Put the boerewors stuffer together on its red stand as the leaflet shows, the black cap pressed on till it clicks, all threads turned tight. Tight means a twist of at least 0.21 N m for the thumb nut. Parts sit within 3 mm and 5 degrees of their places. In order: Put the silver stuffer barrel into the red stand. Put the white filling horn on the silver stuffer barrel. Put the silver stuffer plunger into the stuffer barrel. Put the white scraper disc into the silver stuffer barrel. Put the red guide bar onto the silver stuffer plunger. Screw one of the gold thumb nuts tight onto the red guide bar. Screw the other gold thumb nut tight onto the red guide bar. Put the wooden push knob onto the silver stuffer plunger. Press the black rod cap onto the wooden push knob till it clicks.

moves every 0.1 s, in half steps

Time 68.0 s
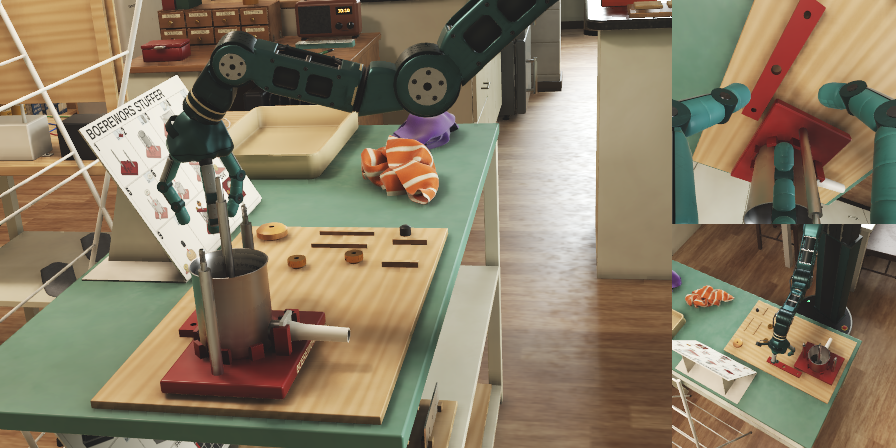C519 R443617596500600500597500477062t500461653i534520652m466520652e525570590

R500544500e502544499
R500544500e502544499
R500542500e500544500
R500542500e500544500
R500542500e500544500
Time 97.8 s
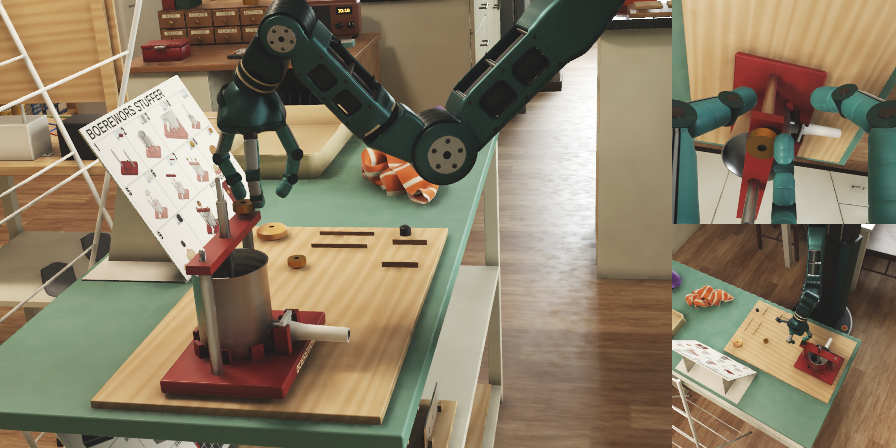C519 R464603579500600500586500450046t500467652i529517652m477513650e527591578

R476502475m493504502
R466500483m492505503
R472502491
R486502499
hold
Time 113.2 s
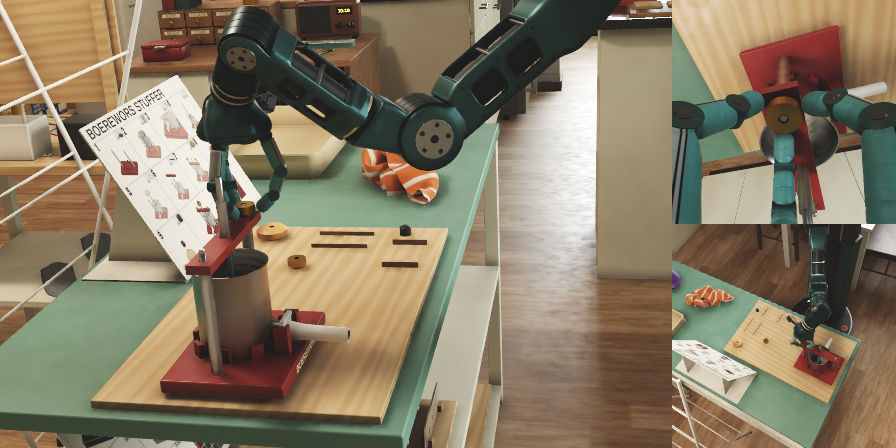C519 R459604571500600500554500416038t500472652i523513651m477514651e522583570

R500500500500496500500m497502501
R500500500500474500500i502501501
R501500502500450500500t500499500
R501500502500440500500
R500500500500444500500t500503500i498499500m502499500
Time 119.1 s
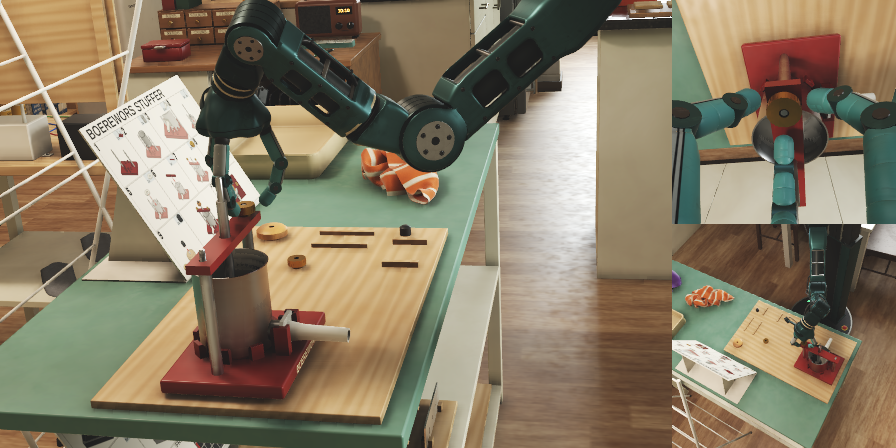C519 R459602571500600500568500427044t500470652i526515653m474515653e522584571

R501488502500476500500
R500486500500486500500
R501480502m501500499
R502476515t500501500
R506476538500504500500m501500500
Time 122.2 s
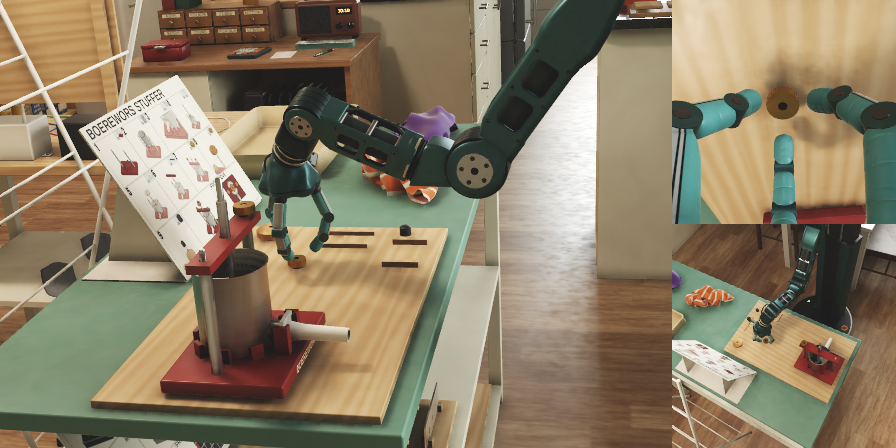C519 R471644630500600500563500422042t500471652i526515653m475515652e543604599

R500528500t500502500i497498499m502499500
R500522500t500508500i495497499m504497500
R502516499t500509500i495497500
R500508500t500505500i496498500m504497500
Rt500499500i496498500m504497500
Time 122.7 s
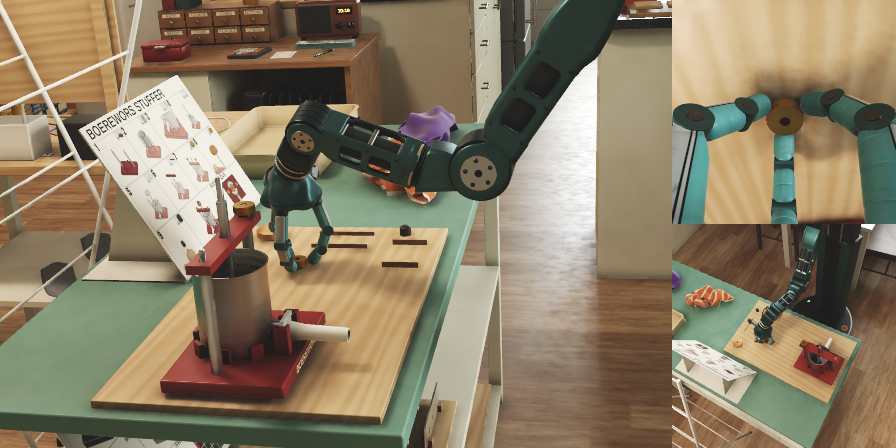C519 R471649630500600500563500422030t500479652i521512652m479512653e545605599

Ri496498500m504497500
Rt500509497i489494495m511494495
Rt500523489i476486484m525486484
Rt500532481i465480471m535480471
Rt500528483i467481474m533481474
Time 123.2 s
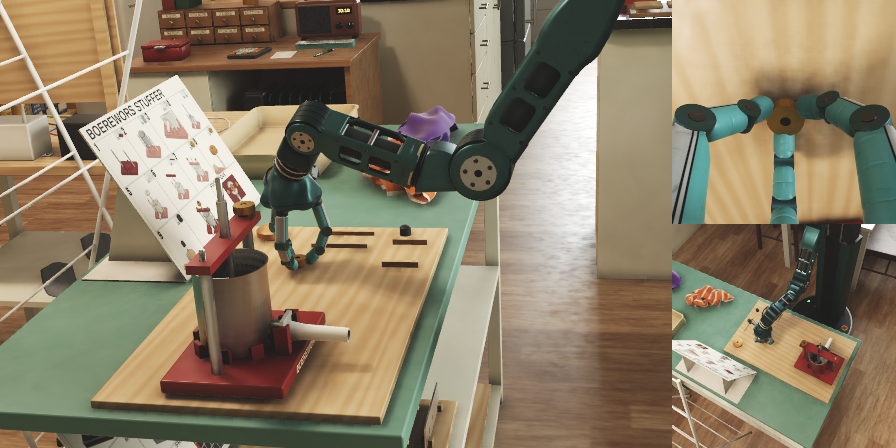C519 R471649630500600500563500422022t500482651i517510651m483510651e545605599

Rt500525485i469482477m531482477
R500498500t500524486i469483478m530483478
R500486500t500525486i469482477
R500470500
R500442500
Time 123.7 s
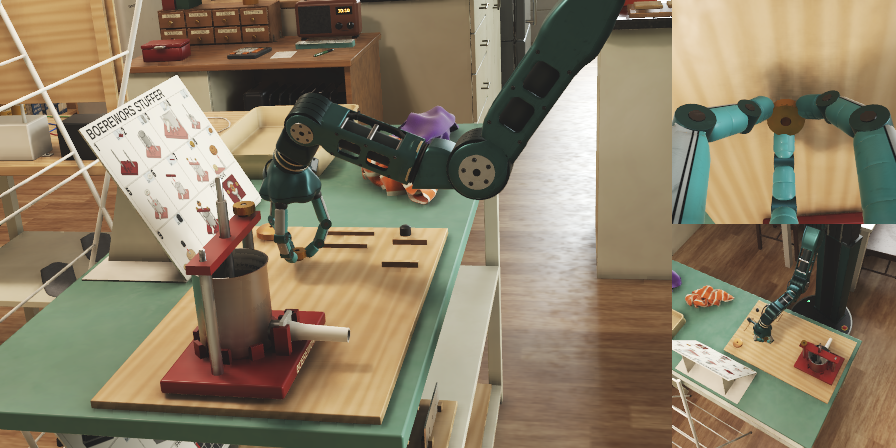C519 R471644630500600500563500422022t500482651i517510651m483510651e544604599

R500418500
R498402497
R497394490
R491396477
R487402462497500499500i468483477m530484478
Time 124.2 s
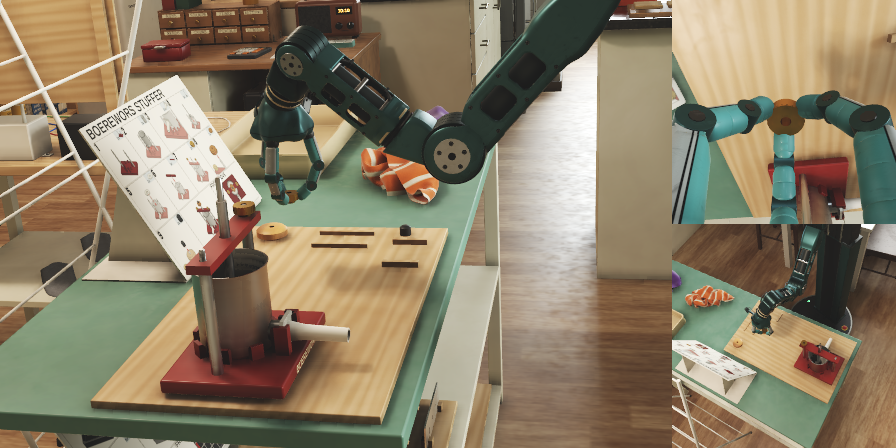C519 R470617626500600500563500422022t500482651i517510651m483510651e535598600

R479412445i468483477m530484478
R473424430496500498500i468483477m530484479
R470440418496500498500i468483477m530484479
R466452411496500500500i468483477m530485479
R466460407496498500500i468483477m531485479
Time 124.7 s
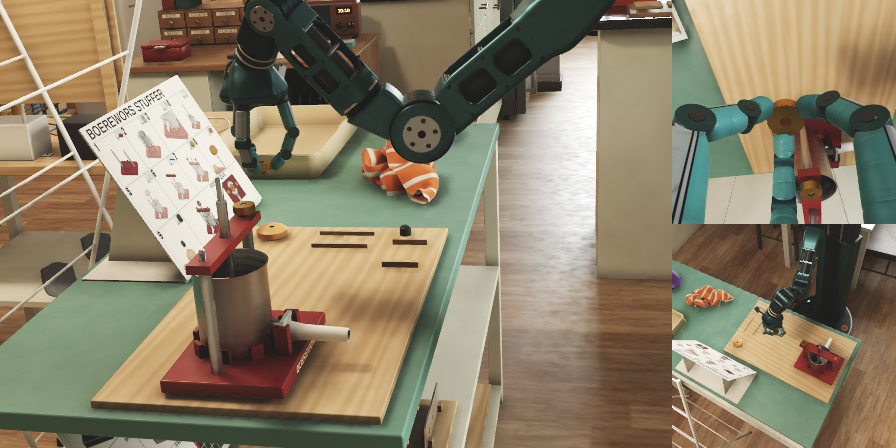C519 R462599605500600497563498422022t500482651i517510651m483510651e523587592

R466462404i468483477m531485479
R470464402497500499500i468483477m531485479
R472464402496500500500i468483477m531485479
R475462403i468484477m531485479
R479462401i468484477m531485479
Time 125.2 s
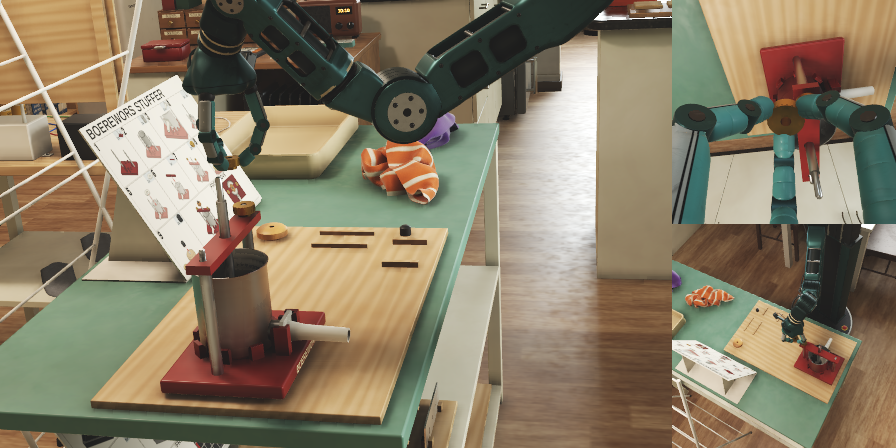C519 R455590581500600495564496423022t500482651i517510651m483510651e515575577

R482462399501500502500i468484477m531486479
R488462400503500501500i468484477m531486479
R489462399i468484477m531486479
R491464398503500501500i468484477m531486479
R493476397504500500500i468484477m531486479
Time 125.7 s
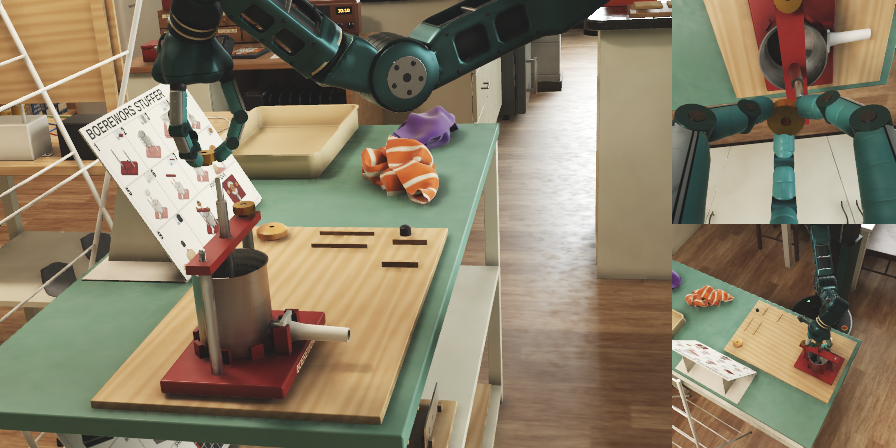C519 R451580550500600498564498423022t500482651i517510651m483510651e512560559

R495494401504502500500i468484477m531486479
R496526414503502501500i468484477m531486479
R496554435501500502500i468484477m531486479
R498572462i467484477m531486479
R499574482i467484477m531487479
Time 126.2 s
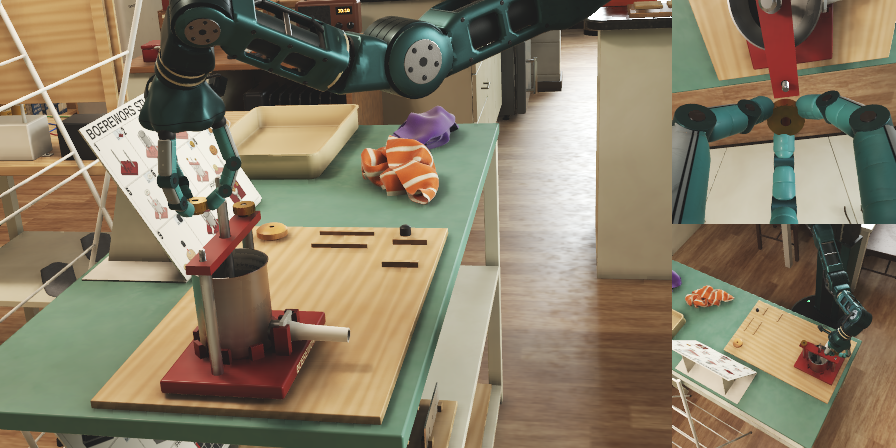C519 R450592532501600500563500422022t500482651i517510651m483510651e515554548

R499558494i467484477m531487479
R499536498501500502500i467485477m531487479
R500516500i467485477m531487479
Ri467485477m531487479
R501500502i467485477m531487479
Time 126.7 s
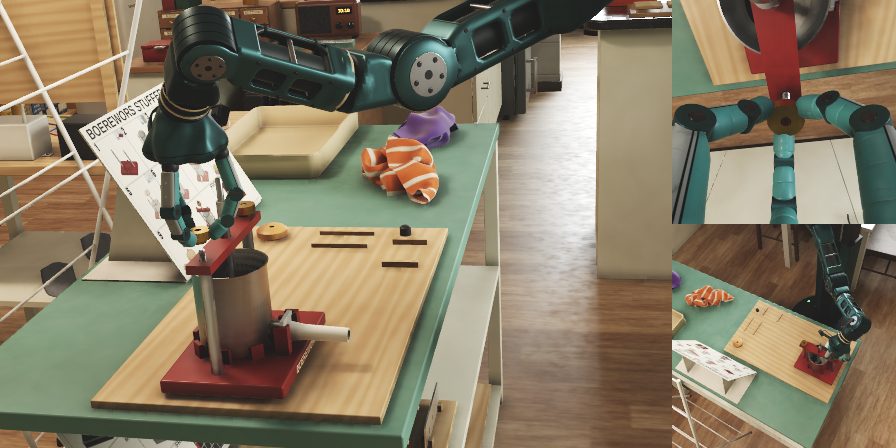C519 R449598531500600500563500422022t500482651i517510651m483510651e517558548

Ri467485476m531487479
Ri467485476m531487479
Ri467485476m532487479
R501504502i467485476m532487479
R501508502i467485476m532487479
R501510502502500499500i467485476m532487479
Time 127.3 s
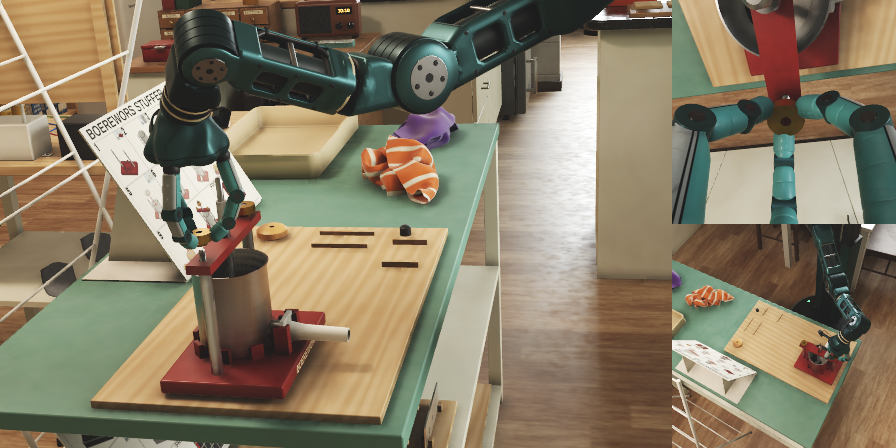C519 R450600532500600500563500422022t500482651i517510651m483510651e517559548

R501510502i467485476m532487479
R500510500i467485476m532487479
R500510500i467485476m532488479
R500510500t500524486i466485476m532488479
R500510500i466485476m532488479
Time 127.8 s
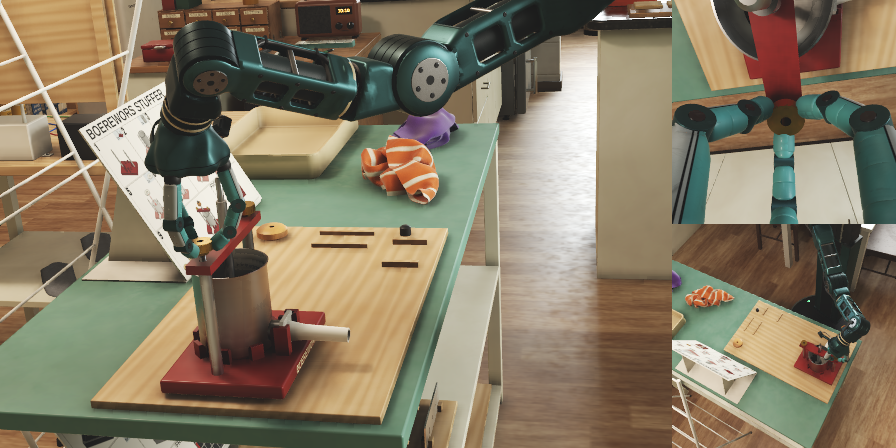C519 R450603532500600501563501422022t500482651i517510651m483510651e517559548

R501510502i466485476m532488479
R501506502i466484475m532488479
Rt500525486i465484475m533487478
Ri465484475m533487478
R500504500i466484475m533487478
Ri466485476m533487478
Rt500519490i474488484m525489485
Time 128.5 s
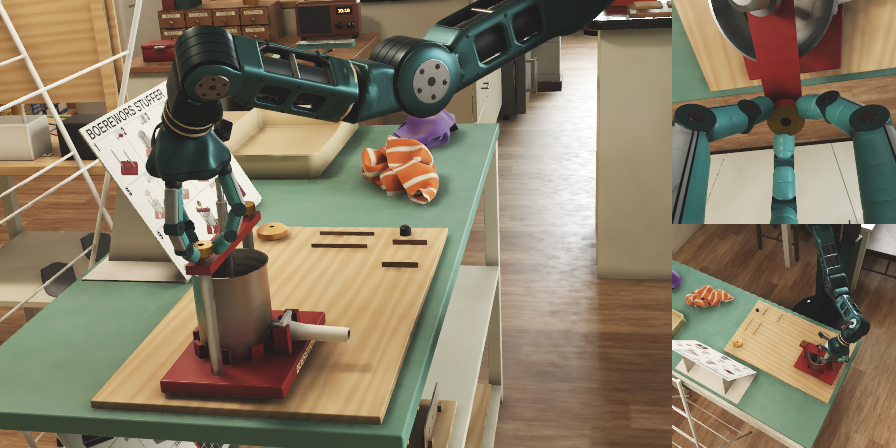C519 R450604532500600501563501422022t500482651i517510651m483510651e517560548

R503504498t500507497i490496496m509497496
R507502491497500499500t500499500i500500501m499500500
R512500486t500499500i501500500
R518498480t500499500i501501500m499501500
R526500485t500501499i502501499m498501500
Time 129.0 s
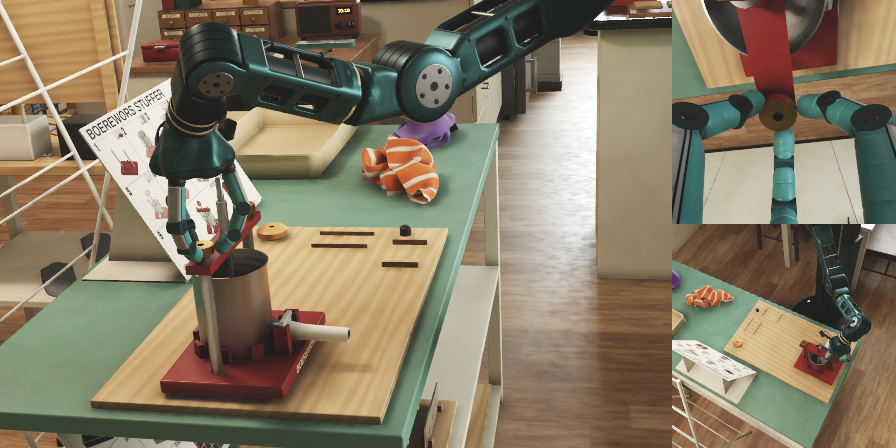C519 R451603530499600500563500422030t500472654i518511652m482510651e518561548

R534502494t500501498i505503500m495503500
R539502491t500498498i509505501m491505501
R539502479t500498498i508505501m492505501
R536502462t500500498m494504501
R524502451
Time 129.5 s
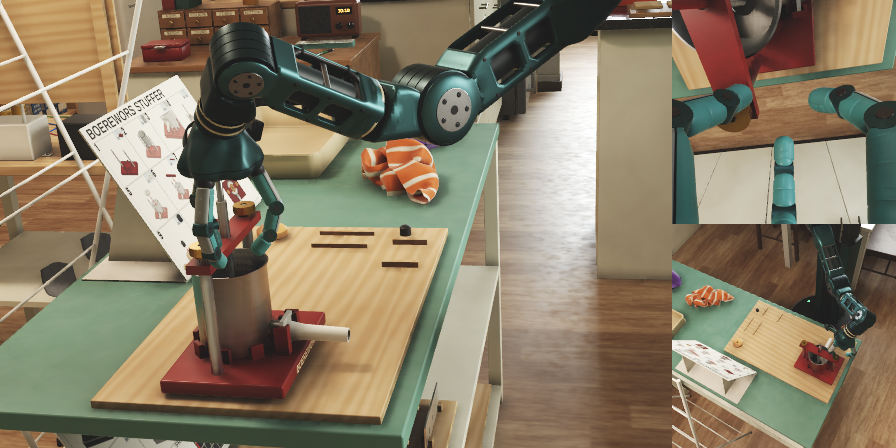C519 R461603526500600500562500422050t500463652i527516652m473516652e523569546

R493502446500498500500t500505498i502501500
R464500454t500503499
R453500488t500500501
R455498522
R469498537
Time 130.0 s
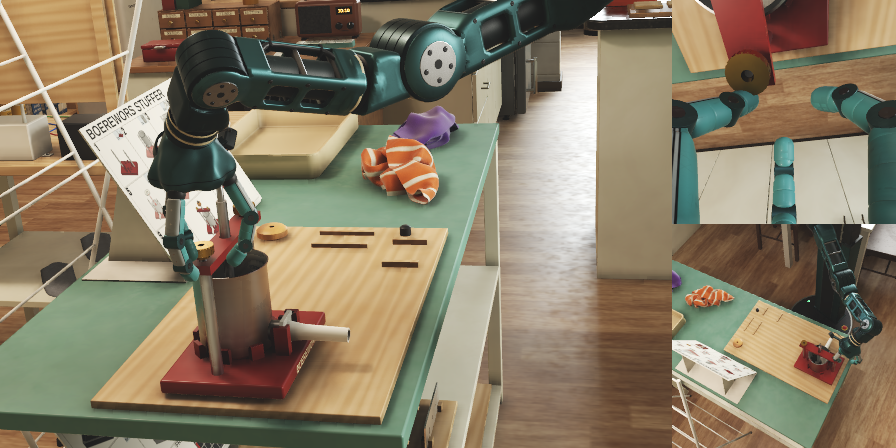C519 R452603522500600500563500423048t500469652i529517652m472516652e519554542

R486498536
R502500534t500497501
R515502533t500497501
R527502526
R532500516
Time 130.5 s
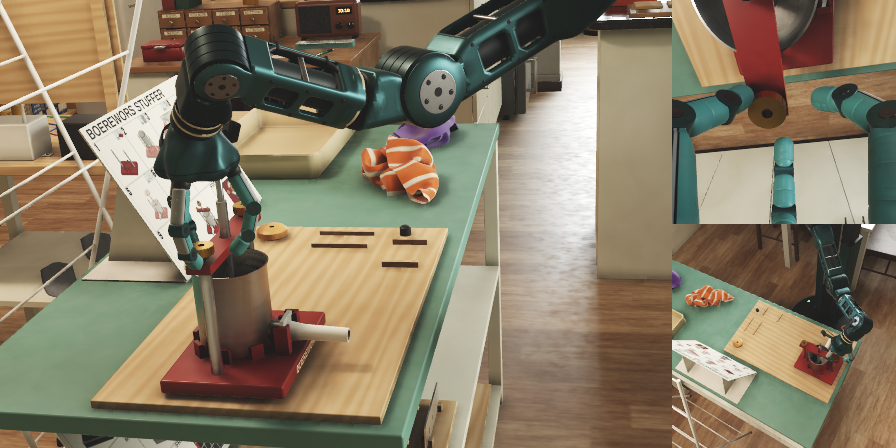C519 R453603529500600500563500423051t500464653i529517652m472516652e519563547

R533500501
R531500486
R530500468t500504499
R526500454t500505499
R498500445t500508498
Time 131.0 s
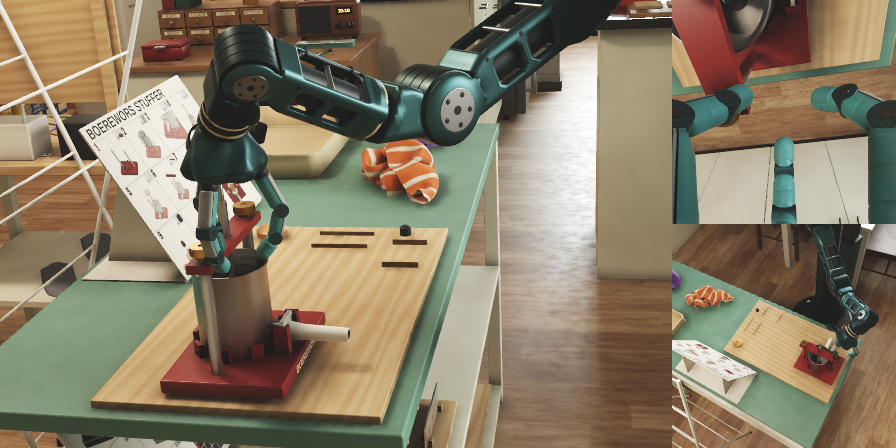C519 R461603523500600500563500422050t500466653i529517652m472516652e524568545

R465500449t500506499
R450500483t500501500
R454500520t500499500
R467498538t500498500
R485498537
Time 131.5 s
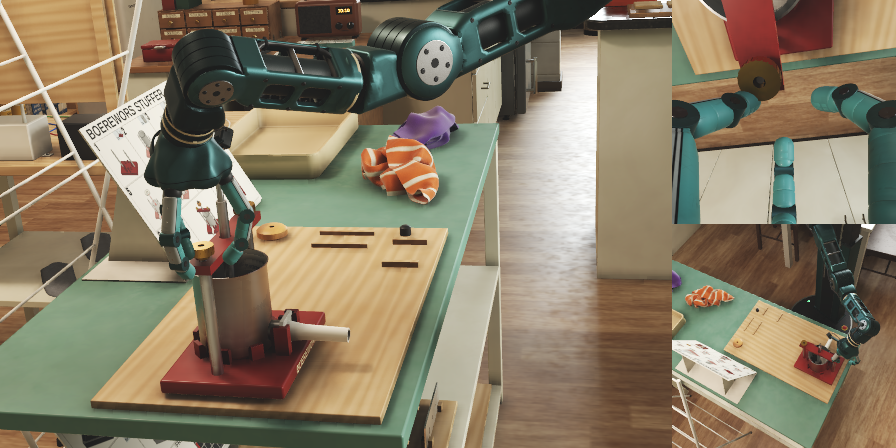C519 R451603522500600500563500423048t500470652i529517652m472516652e518553543

R500500535t500496501
R513500534
R524500525t500499501
R532500516
R533500501t500502500
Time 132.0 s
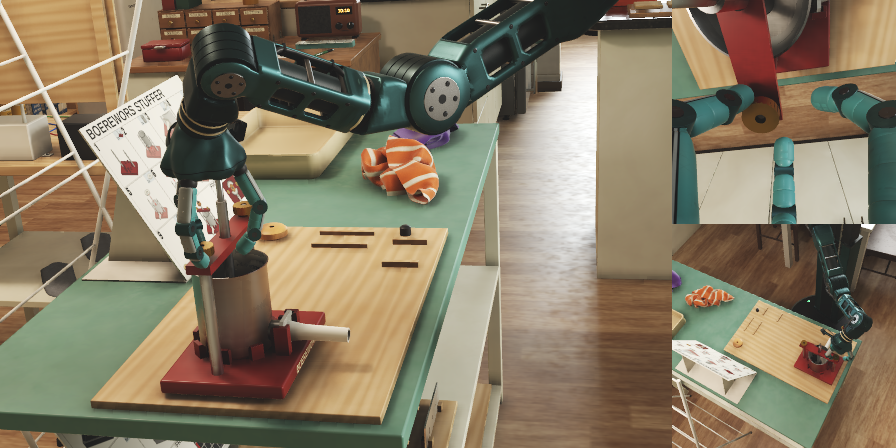C519 R455603530500600500563500422052t500463654i529517652m472516652e520565547

R531500489t500503499
R529500471t500504499
R526502454t500505498
R501500446t500507498
R467498448
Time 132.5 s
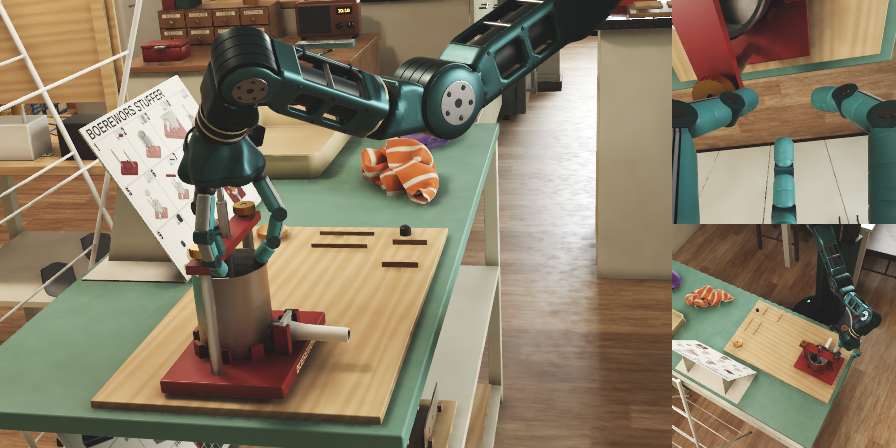C519 R459603521500600500563500422049t500468652i529517652m472516652e523566543

R450500478t500502500
R452500517t500499500
R466498537t500498501
R483498538t500496501
R499500533t500496501
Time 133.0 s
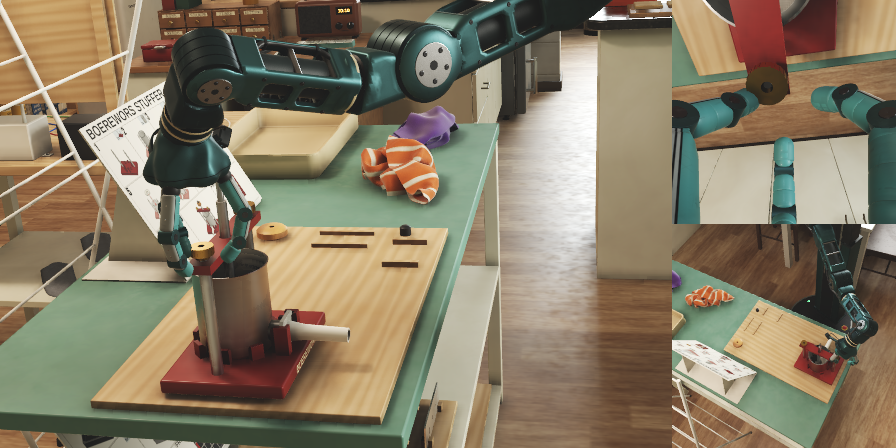C519 R450603525500600500564500423049t500468652i529517652m472516652e518554544

R512502532
R524502528
R532500518
R533500504t500502500
R532500491t500502500
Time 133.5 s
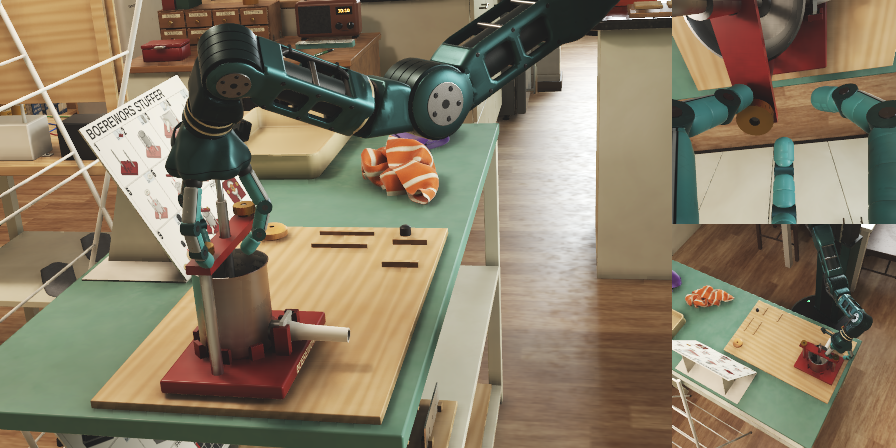C519 R457603530500600500563500422052t500463653i529517652m472516652e521567548

R530500473t500504499
R527500456t500505499
R503500447t500507499
R471500447t500506499
R452500475t500502500
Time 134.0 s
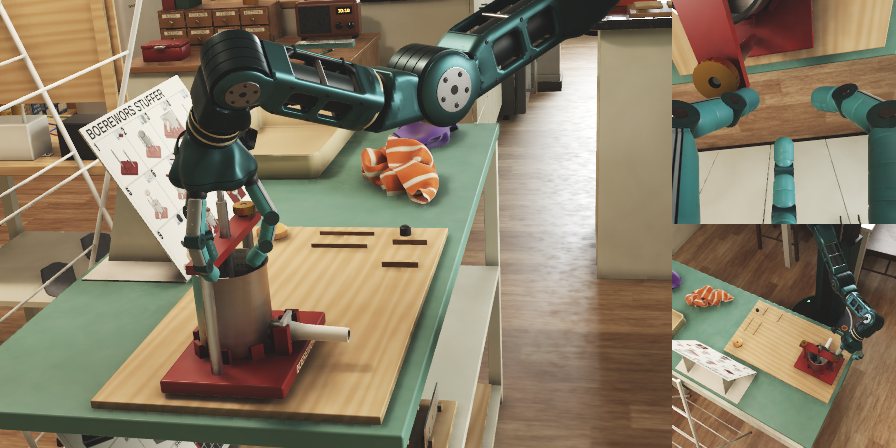C519 R457604519500600501563500422048t500469652i529517652m472516652e522562542

R452500512t500499500
R462498534t500498500
R481498539
R496498537t500495501
R510500533t500495501
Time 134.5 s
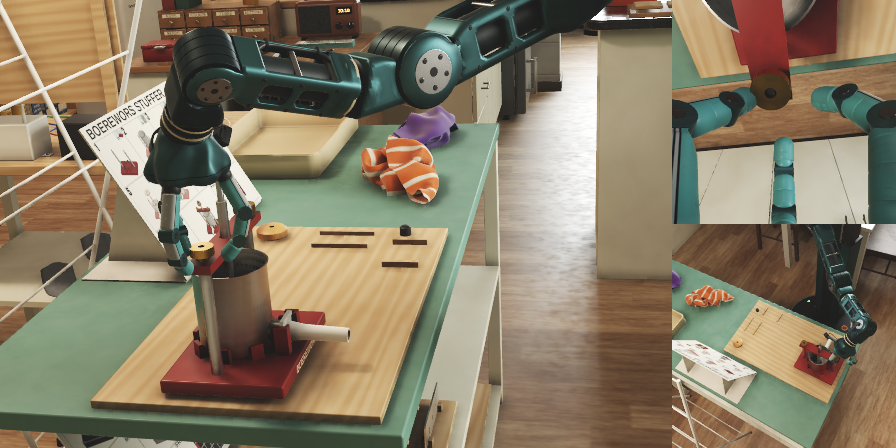C519 R450603526500600500564500423050t500466652i529517652m472516652e518556545

R515502526
hold
hold
Rt500502500
R500500500
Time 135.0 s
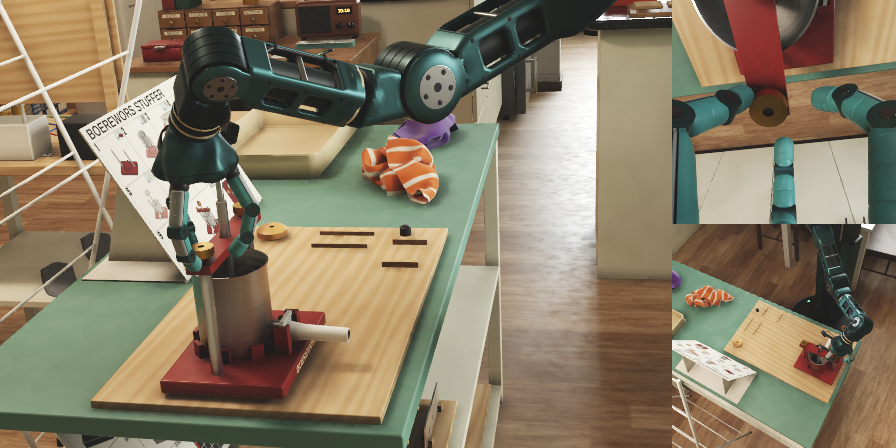C519 R452604529500600500563500422051t500464653i529517652m472516652e519561547

Rt500503500
R503500501
R514500504t500503499
R525500504
R531500498t500504499
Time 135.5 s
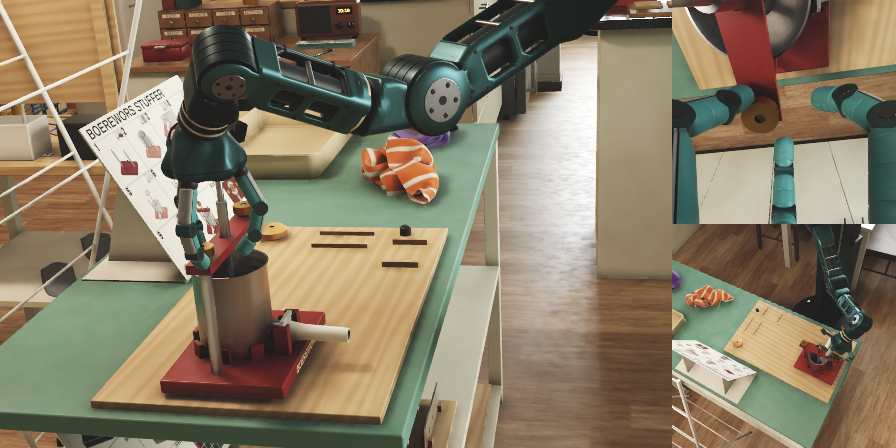C519 R455604530500600500563500422052t500463653i529517652m472516652e520566548

R533500485
R533500466t500506498
R524500451t500507498
R492500444t500508498
R460500456t500503499
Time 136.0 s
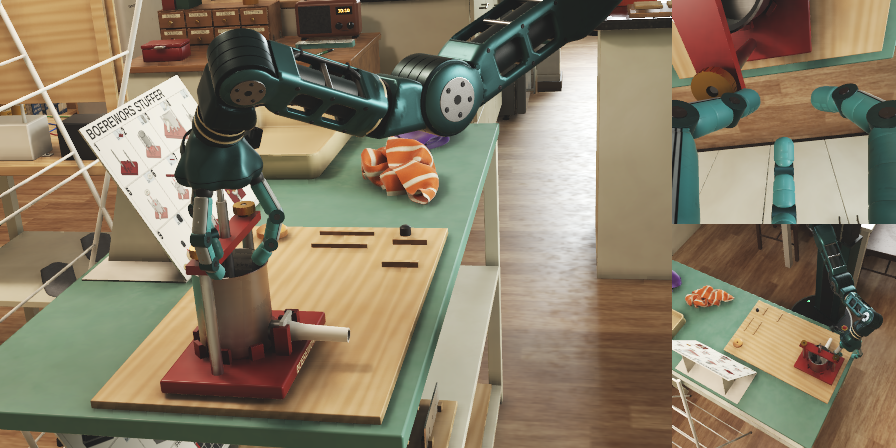C519 R459604520500600501563501422047t500470651i529517652m472516652e523565543

R451500492t500498501
R455498526
R471498538t500497501
R489498537t500497501
R502500534t500496501
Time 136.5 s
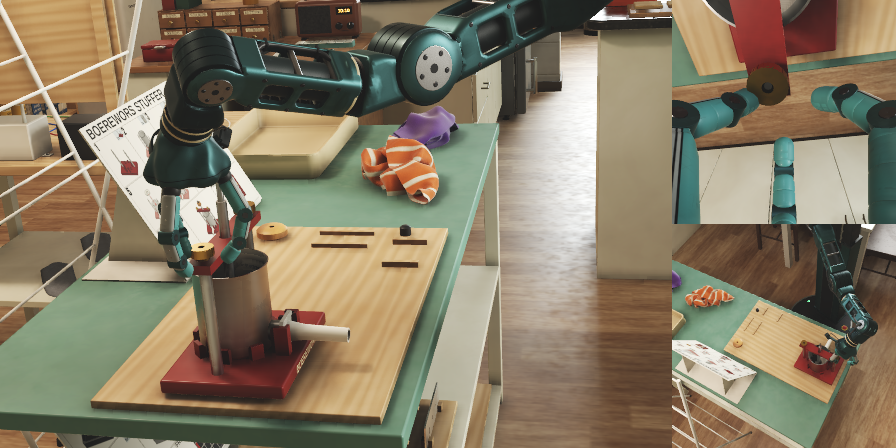C519 R450604525500600500564500423049t500467652i529517652m472516652e518555545

R516502535t500496501
R527500526
R532500516
R532500500t500502499
R531502486t500503499
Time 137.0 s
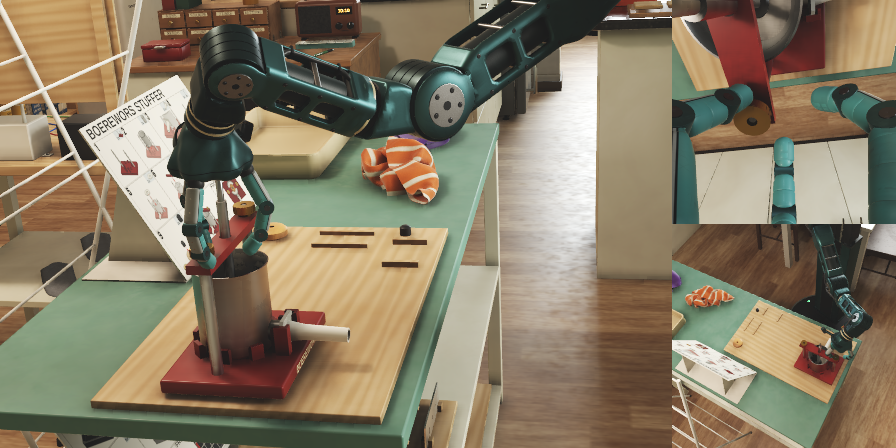C519 R457604529500600500563500422052t500463653i529517652m472516652e521567548

R529500467
R524500453t500506499
R495500445
R463500450t500506499
R450502486t500501499
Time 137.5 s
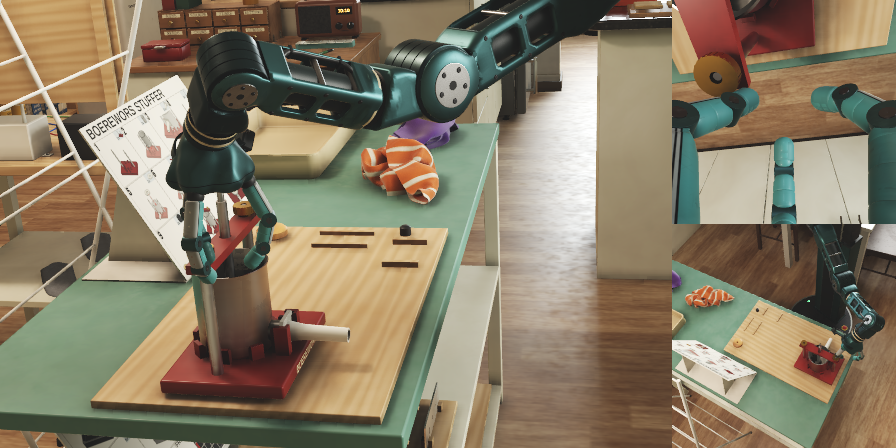C519 R456604518500600501563500422048t500469652i529517652m472516652e522560542

R453500523t500499500
R468496540
R486496539t500496501
R502500534t500496501
R515502533t500496501
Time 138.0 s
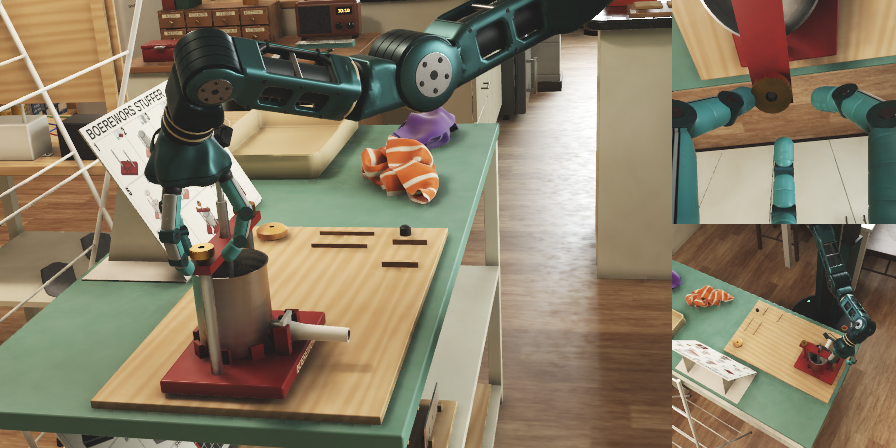C519 R451604527500600500564500423051t500465652i529517652m472516652e518557546

R526502524
R531500514
R533498501t500502500
R531500489t500503500
R530502468t500505499
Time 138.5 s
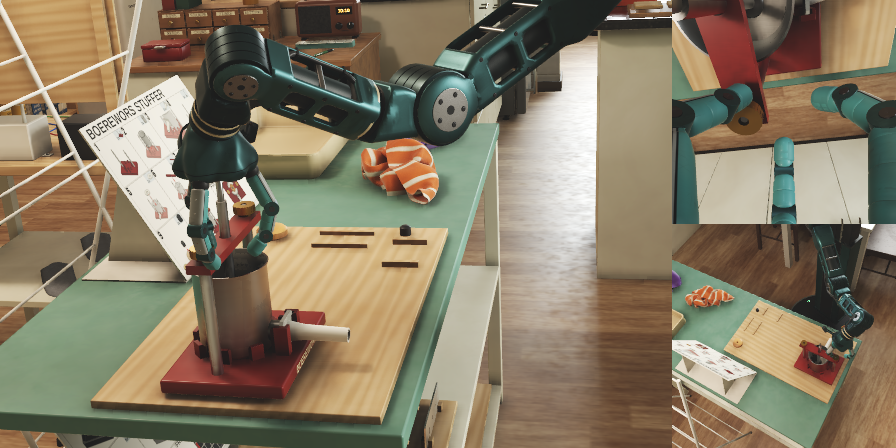C519 R458604529500600500563500422053t500462653i529517652m472516652e522569547

R525500452
R498500445t500507498
R464500451t500505499
R450502483t500501500
R453498519t500499500
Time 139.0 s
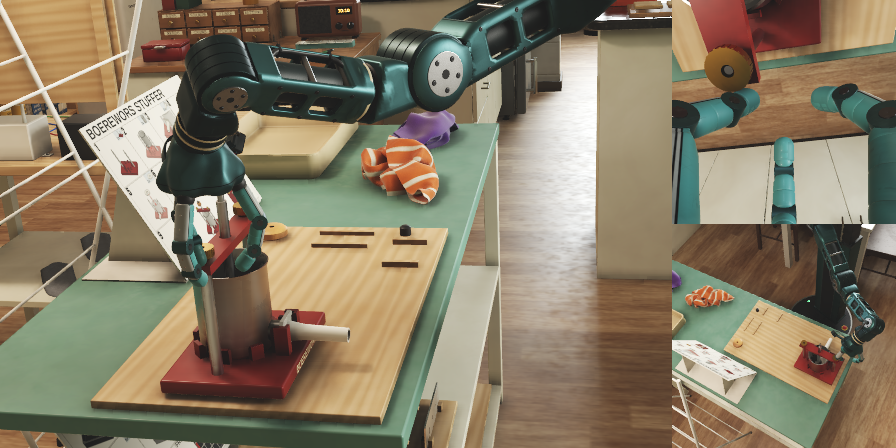C519 R455604519501600501563500423048t500469652i529517652m472516652e520556541

R467496538
R485498537t500498500
R500500535t500496501
R515500533
R524502525
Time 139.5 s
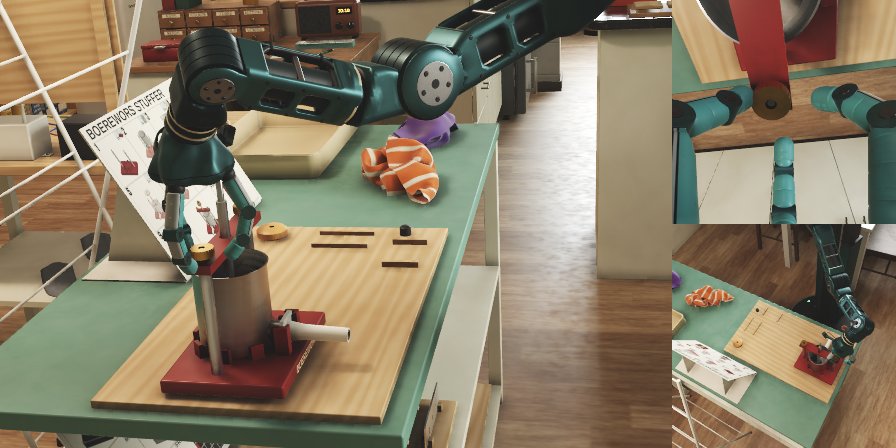C519 R452604528500600500563500423051t500464653i529517652m472516652e518560546

R531500517t500501500
R534500503
R531500489t500503500
R529502471
R529502455t500506499
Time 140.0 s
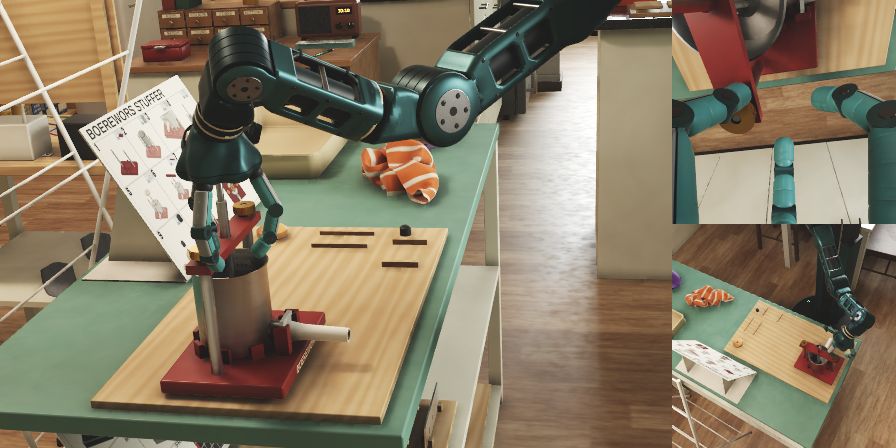C519 R460604527500600501562500422053t500462654i529517652m472516652e523569546

R502500445t500508498
R467500445t500507498
R449500477
R453500519t500499500
R467498538t500497501
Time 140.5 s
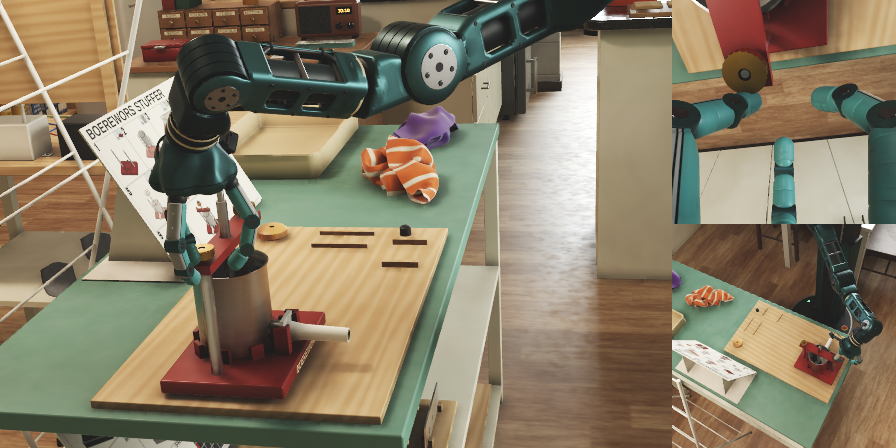C519 R452604521500600500563500423047t500471651i529517652m472516652e519554542

R483498538
R498498536t500494501
R511500535t500495501
R514502524
R511500510
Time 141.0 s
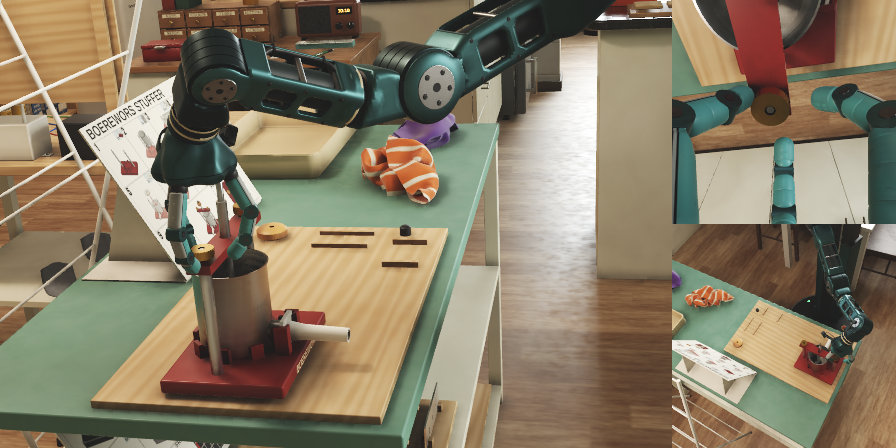C519 R452604529500600500563500423051t500464653i529517652m472516652e519561547

Rt500501500
Rt500502500
hold
R500500500t500503499
R504500502t500503499
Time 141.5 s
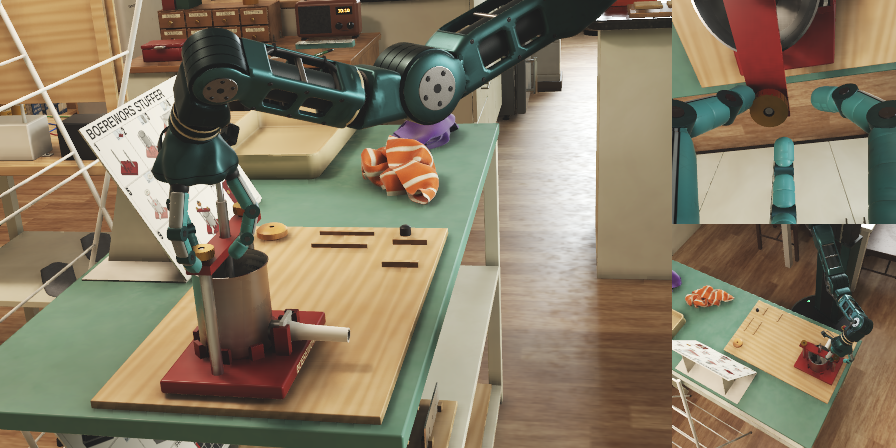C519 R452604529500600500563500422051t500465653i529517652m472516652e519562547

R515500505t500503499
R525500504t500503499
R532502495t500504499
R534500482t500505499
R534500463t500506499
